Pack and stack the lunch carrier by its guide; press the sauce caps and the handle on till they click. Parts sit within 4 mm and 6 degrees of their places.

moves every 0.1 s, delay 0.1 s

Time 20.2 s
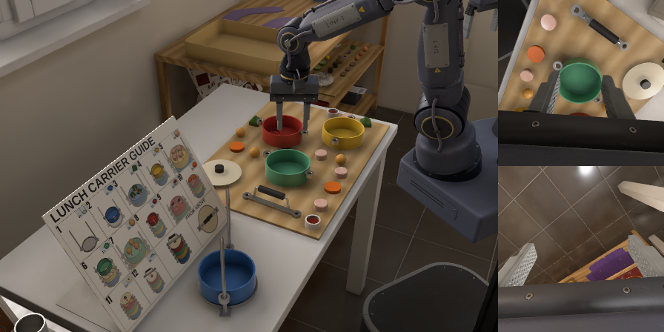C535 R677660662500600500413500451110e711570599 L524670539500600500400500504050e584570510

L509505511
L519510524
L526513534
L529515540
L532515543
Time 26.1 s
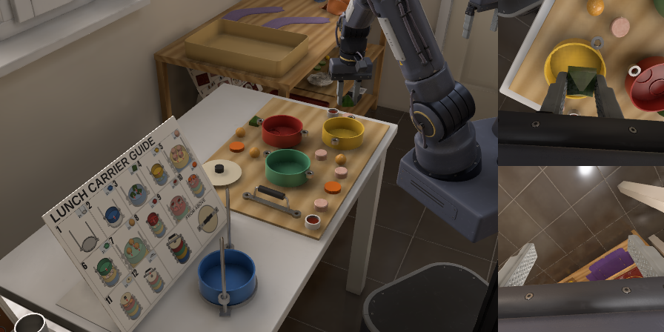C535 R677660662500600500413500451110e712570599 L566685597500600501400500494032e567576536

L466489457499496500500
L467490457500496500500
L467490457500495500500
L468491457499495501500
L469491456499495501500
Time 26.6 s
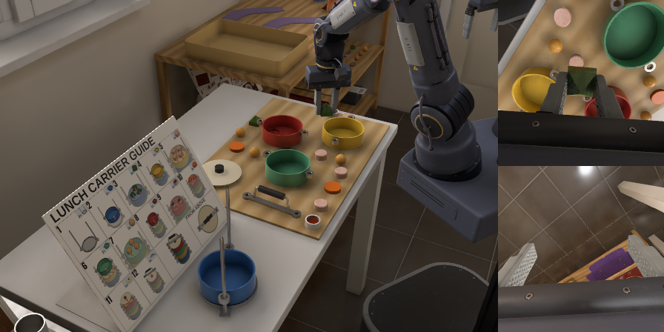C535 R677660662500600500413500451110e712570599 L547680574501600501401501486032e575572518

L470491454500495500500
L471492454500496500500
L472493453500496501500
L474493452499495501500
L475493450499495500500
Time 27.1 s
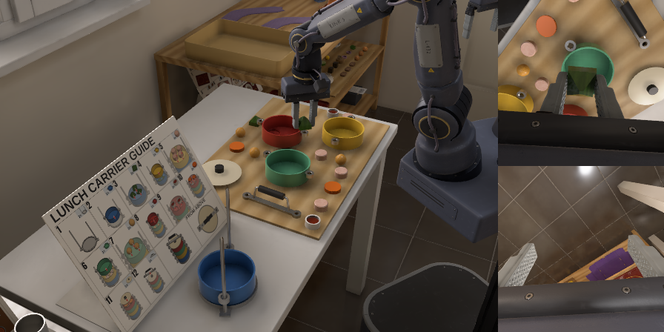C535 R677660662500600500413500451110e711570599 L531675549500600501403500477032e582570512

L476493450500495500500
L477494450500495500500
L478494449499496500500
L479494449499496500500
L479494448500495501500
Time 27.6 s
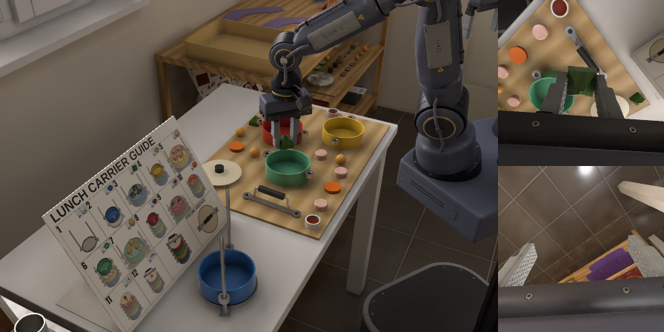C535 R677660662500600500413500451110e711570599 L518672522501600500405501469032e582570511

L480495448500495501500
L480495448500495500500
L481496449499495500500
L480496448499495501500
L480496450500496501500
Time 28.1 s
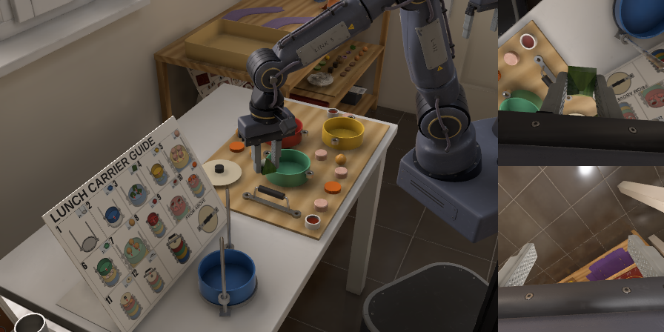C535 R676660662500600500413500451110e711570599 L507669494501600500408501460032e573574513

L479496449500496500500
L478496451500497500500
L477496450499498500500e470526483
L479497456499498501500e474526481
L484498467500499501500
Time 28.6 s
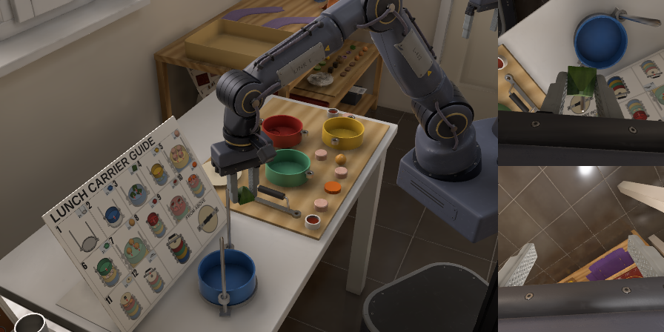C535 R676660662500600500413500451110e711570599 L495668466501600500411501454032e556585508

L489498479
hold
L500499499
hold
hold
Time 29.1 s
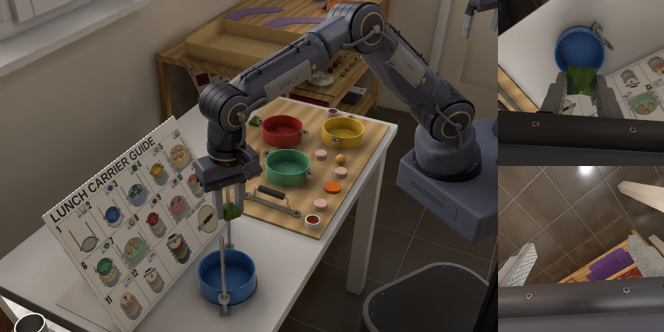C535 R676660662500600500413500451110e711571599 L489667456500600500411500454032e550592504

hold
hold
L502498500
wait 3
L501513501
L501528501
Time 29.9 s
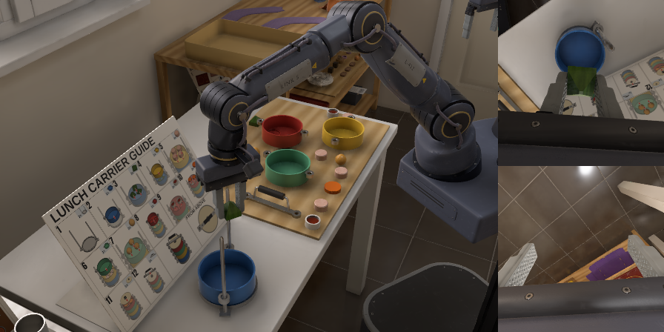C535 R676660662500600500413500451110e711571599 L490667457500600500411500454032e550592504

L501539501
L501543500
L502544500
L502544500
L501545499
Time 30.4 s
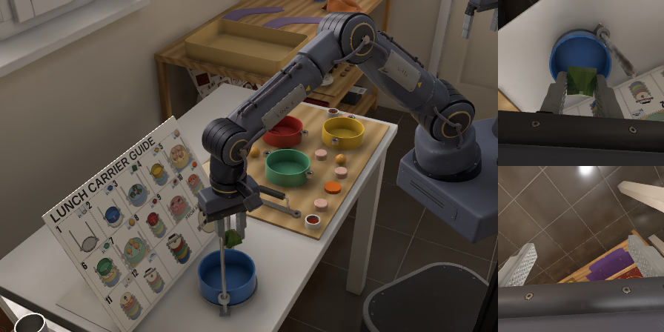C535 R676660662500600500413500451110e711571599 L490688457500600500411501454032e545598502

L501544499
L501544500
L501542500
L501536500
L501529500
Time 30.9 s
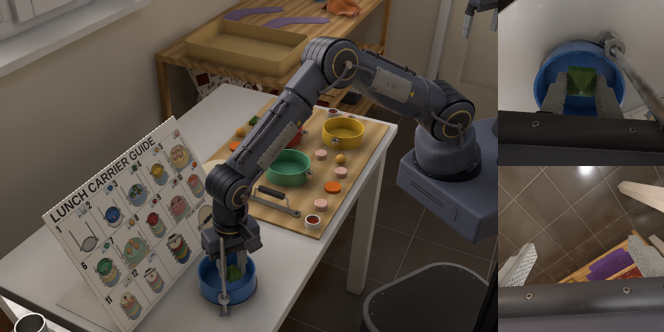C535 R676660662500600500413500451110e711571599 L490712457501600500411501454032e538609499

L501519500
L501511500
L501504500
hold
hold
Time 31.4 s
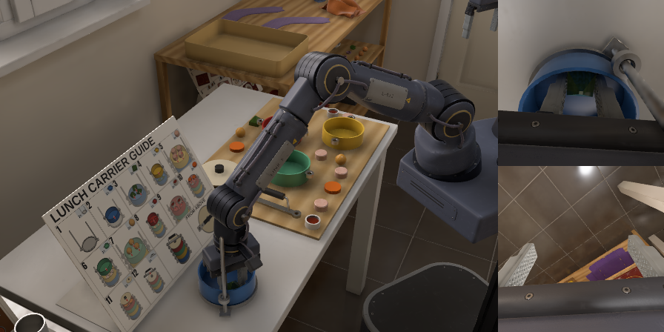C535 R676660662500600500413500451110e711571599 L490722457500600500411500454032e536615497

L502500500500500500518
hold
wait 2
L501500500
hold
L501497500
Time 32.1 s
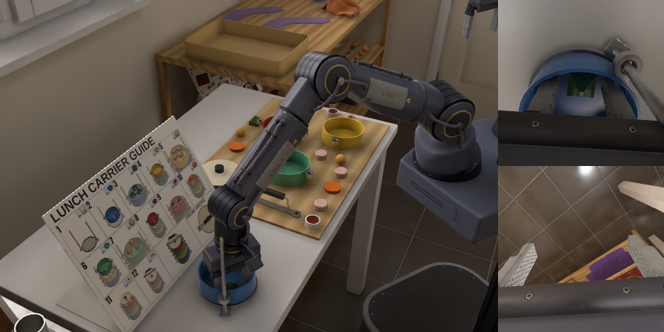C535 R676660662500600500413500451110e711571599 L490723457500600500411500453050e536615497

L501487500
L501474500
L501460500
L501451500
L501445499
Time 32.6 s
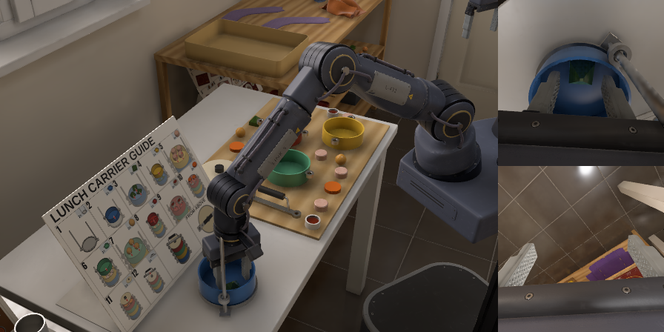C535 R676660662500600500413500451110e711571599 L490713457500600500411500454050e539609499

L501446500
L501445501e513478509
L502447504500499500500
L502450513500498500500
L503455524500498500500
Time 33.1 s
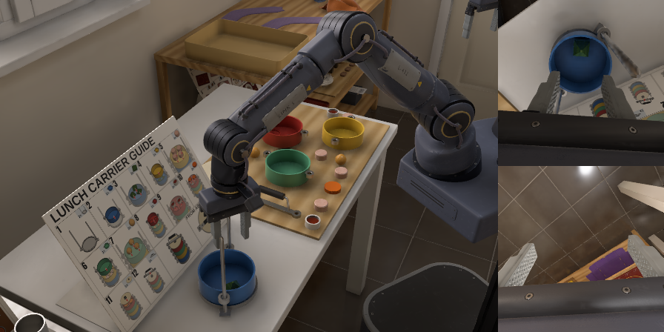C535 R676659662500600500413500451110e711570599 L490684458500600500412500453050e547595503

L504463536500497500500
L505474544501495499500
L505483549501495499500
L505490551500495500500
L505495552500495500500
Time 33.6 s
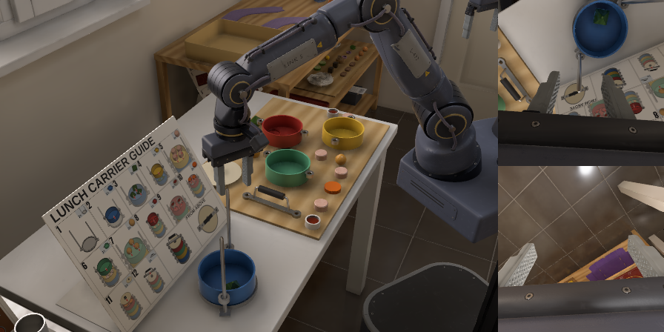C535 R676660662500600500413500451110e711570599 L491666478500600500415500447050e558583512

L505499554500494500500
L505503554500494500500
L505505552501495500500
L505507552501495500500
L505509551500495500500
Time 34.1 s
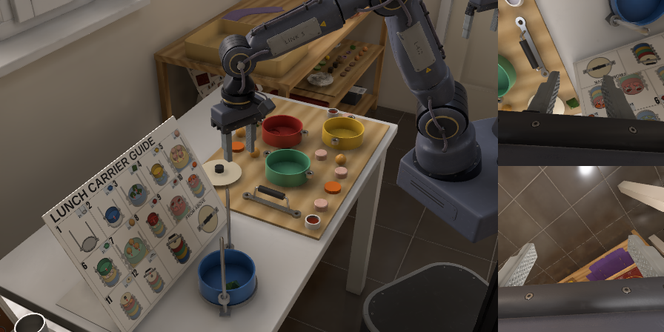C535 R676660662500600500413500451110e711570599 L493666507500600500421500438050e565577517

L505510551500495500500
L505511552501494500500
L506512551501494500500
L505513550500495500500
L505515551500495500500
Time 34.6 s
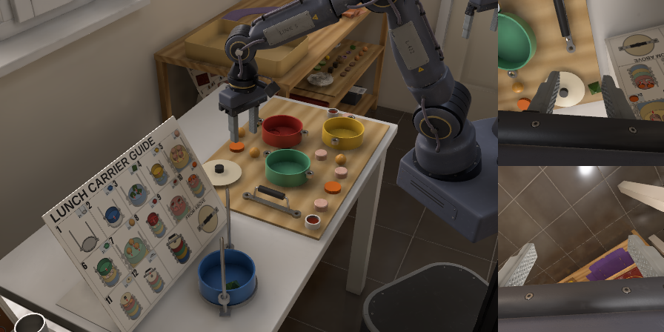C535 R676660662500600500413500451110e711570599 L495673536500600500428500430050e564577523

L505515550501494500500
L505515549501494500500
L505516550501495500500
L505516550500495500500
L504517550500495500500
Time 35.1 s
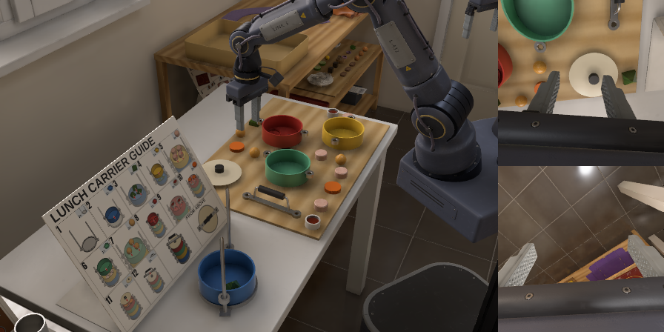C535 R677660662500600500413500451110e712570599 L497682564500600500436500423050e558582536

L504518550501495501500
L505518548501495501500
L505519550500494500500
L505519549500494500500
L505520548501495500500
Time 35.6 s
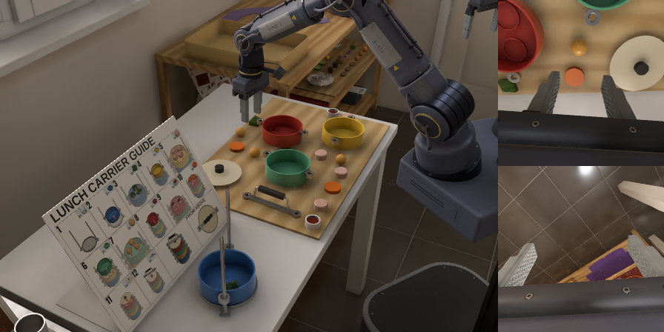C535 R677660662500600500413500451110e712570599 L499692592500600499444500417050e553591553

L504520548501495500500
L504521548501495501500
L505522547500496501500
L504522546500497500500
L504523544501497500500
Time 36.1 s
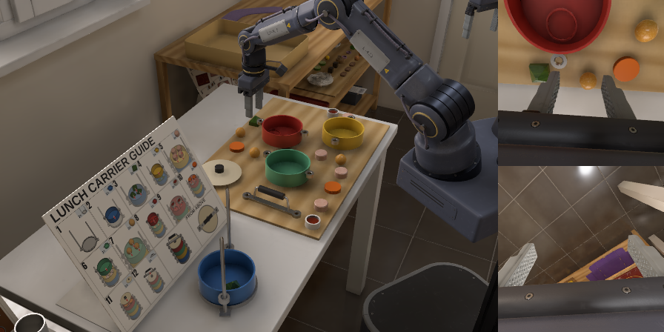C535 R677660662500600500413500451110e712570599 L501704618500600499452499412050e551607572

L504520536
L503514525
L502507513
hold
hold
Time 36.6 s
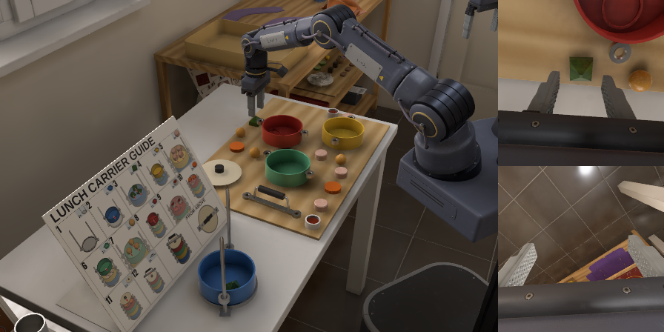C535 R677660662500600500413500451110e712570599 L503713635500600500455500411050e551623583

hold
L500499499
hold
L500503499500499500500
L499510499500497500500
L499517498500497500500
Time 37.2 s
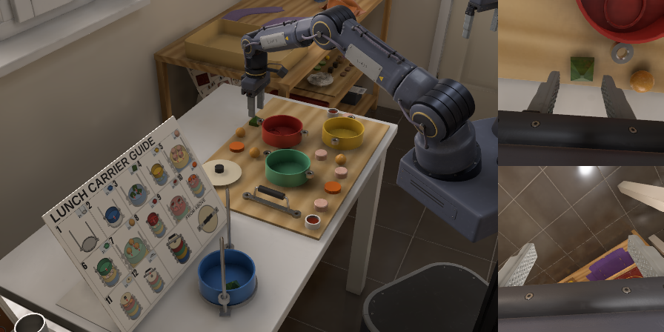C535 R677660662500600500413500451110e712570599 L503714636500600500456500410050e551623583

L500520498
L500517499
L501513500
L500507500
L501503499
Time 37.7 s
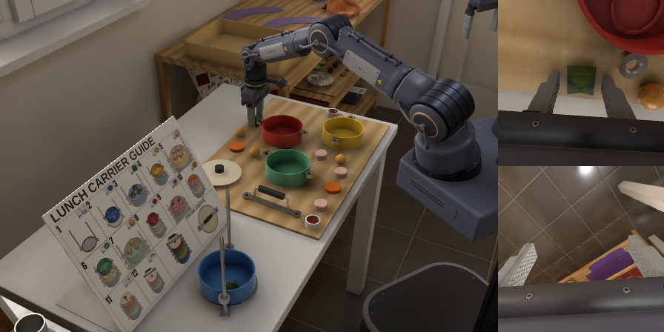C535 R677660662500600500413500451110e712570599 L502723635500600500458500409050e550629584

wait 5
L500499499
hold
L500499499
hold
hold
L500499499500500500479
hold
hold
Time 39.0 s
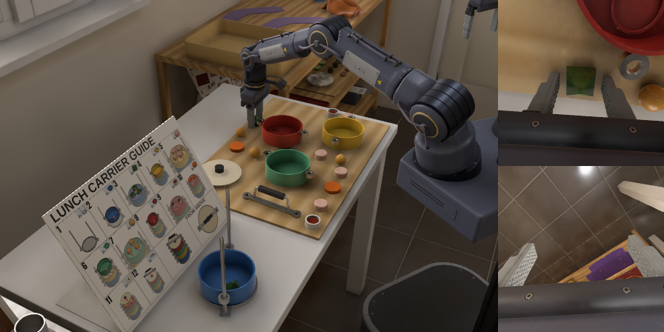C535 R677660662500600500413500451110e712570599 L502724635500600500457500409050e550630584

hold
L501499499
hold
L501499499500500500493
hold
L500497499
L500488499
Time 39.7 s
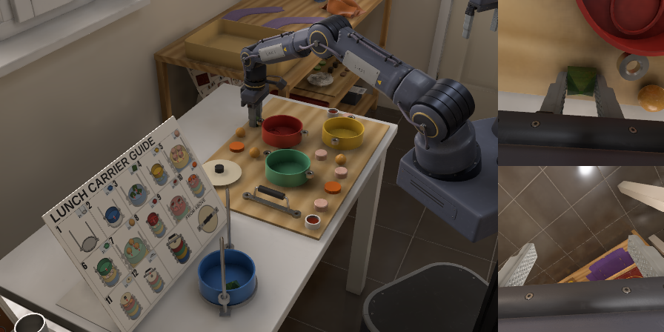C535 R677660662500600500413500451110e712570599 L502724635500600500457500409032e550629584

L501475498500499500500
L500464491500498500500
L499457481500497500500
L498458469500494500500
L498463462500491500500
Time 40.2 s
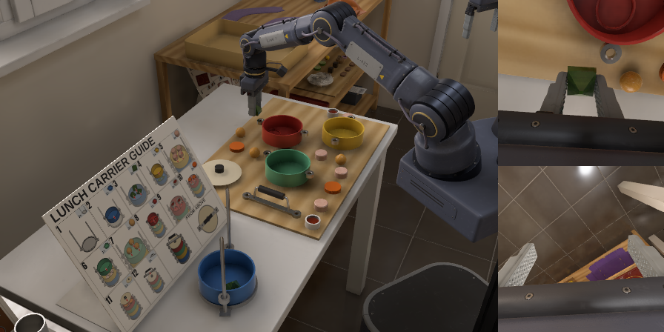C535 R677660662500600500413500451110e712570599 L502709631500600500460500408032e551617580

L497469457500488500500
L496472453500486500500
L497476451499486499500
L497478450499486499500
L497480451500486500500
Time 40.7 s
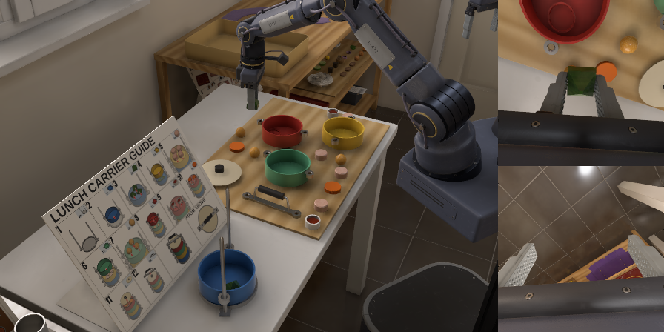C535 R677660662500600500413500451110e712570599 L500693608500600500482500402032e554597564

L496481450500486500500
L496483449499486500500
L496484449499486500500
L496485447500485500500
L497485447500485500500
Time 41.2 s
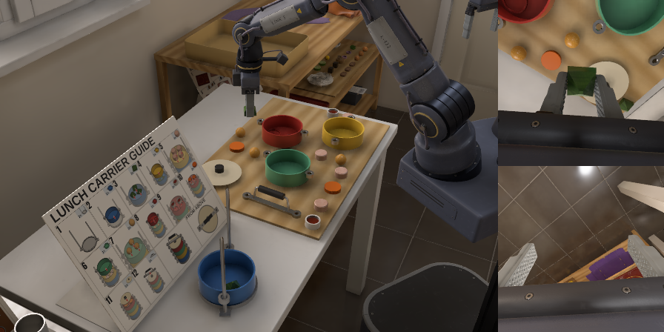C535 R677660662500600500413500451110e712570599 L498683581500600500508500400032e558585549

L497486448500486499500
L497487449500486499500
L496488447500486500500
L496489447499486500500
L496489446499486500500
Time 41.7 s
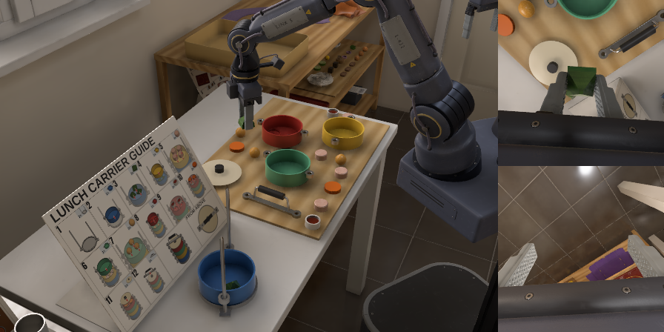C535 R676660662500600500413500451110e712570599 L496676552500600501535501406032e562579535

L497489448500486500500
L497490449500486500500
L496491448500486500500
L496491447500486500500
L496491446500486500500
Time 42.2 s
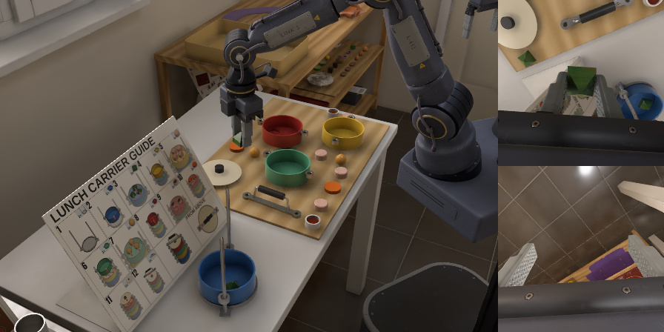C535 R677660662500600500413500451110e712570599 L494671524500600500559500419032e564577527

L497492448499486500500
L497493447499486500500
L497494447500486500500
L497495446500487501500
L496496447499491501500
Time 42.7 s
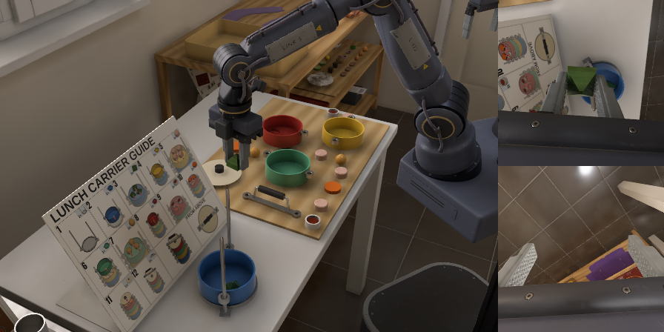C535 R676660662500600500413500451110e711570599 L492667494501600500578500438032e559581522

L497497449499493500500
L498501459500496500500
L499503471
L500502485
L501500496
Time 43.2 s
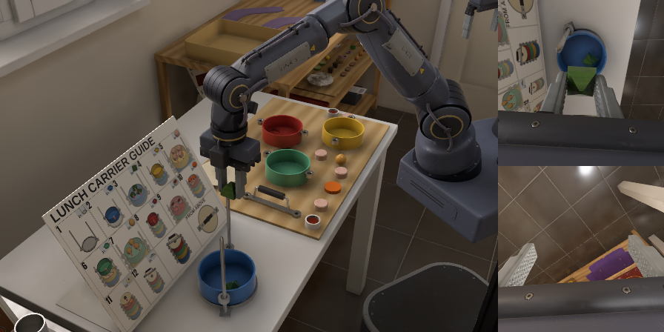C535 R676660662500600500413500451110e711570599 L490667470500600500585500447032e550588516

hold
hold
hold
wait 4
L502513500
L502528499500501500500
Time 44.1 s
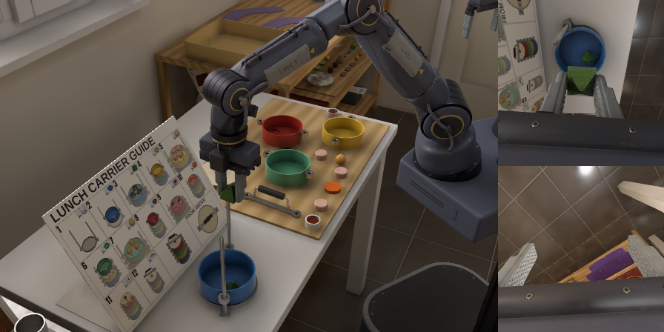C535 R676660662500600500413500451110e711570599 L490667469500600500585500447032e550589515

L501538499
L501542499
L501544499
L501545500e483520501
L501544500
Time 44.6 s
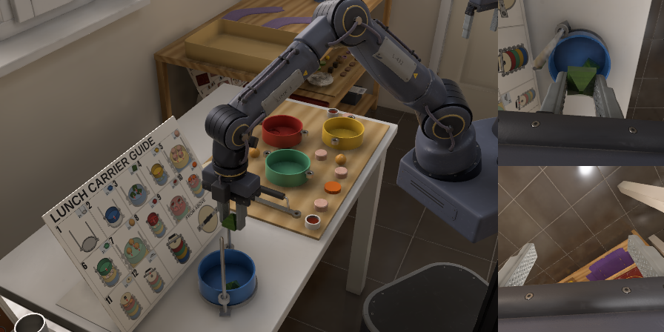C535 R676660662500600500413500451110e711570599 L490688469501600500584500446032e544595515

L501543500
L502544499
L501542499
L501537499
L500527500
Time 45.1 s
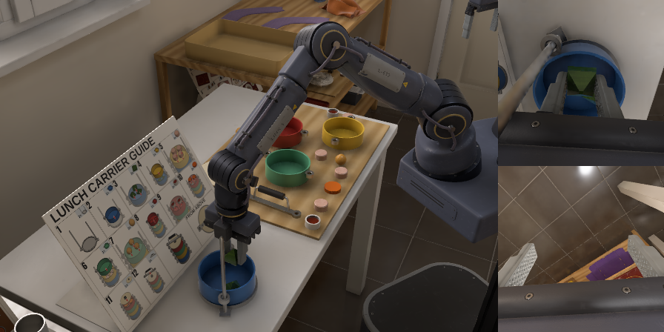C535 R676660662500600500413500451110e711570599 L490713469501600500584499446032e535608513

L501519500
L502511500
L501505500
hold
hold
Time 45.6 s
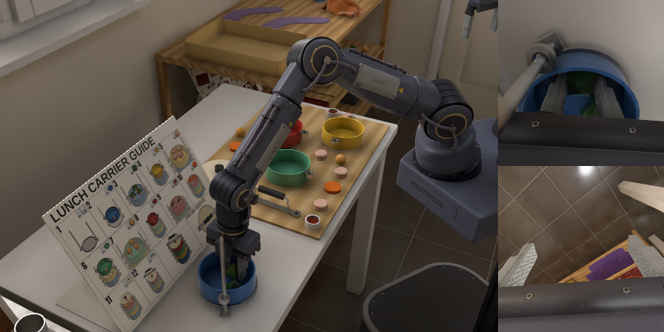C535 R676660662500600500413500451110e711570599 L490722469500600500584500446032e532614512

hold
L501500500500500500518
hold
hold
hold
hold
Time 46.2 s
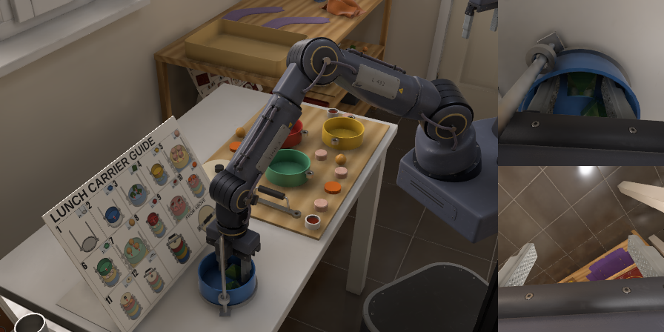C535 R676660662500600500413500451110e711571599 L490723469500600500584500446050e532614512

hold
L502493500
L501481500
L501467500
L501455500
L501448499
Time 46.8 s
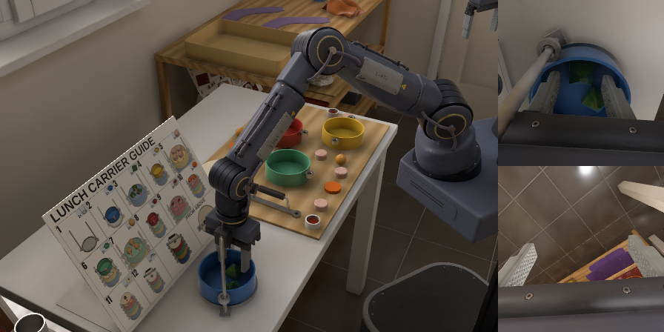C535 R676660662500600500413500451110e711570599 L490713469500600500584500446050e535609513

L501445499
L502447499
L501445500
L501445501
L501448505
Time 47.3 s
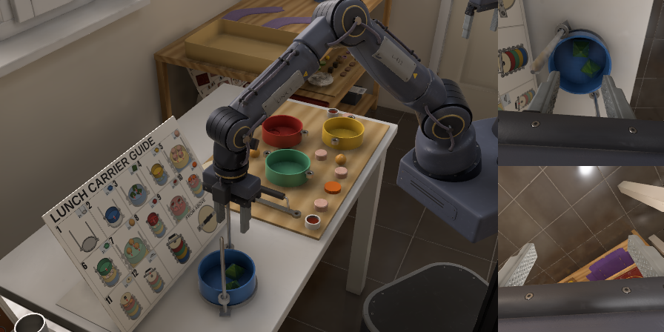C535 R676660662500600500413500451110e711570599 L490683469500600500584500446050e544595515

L501456514500499500500
L500466527500498500500
L500480539499497501500
L499493548499497501500
L498503551499497501500
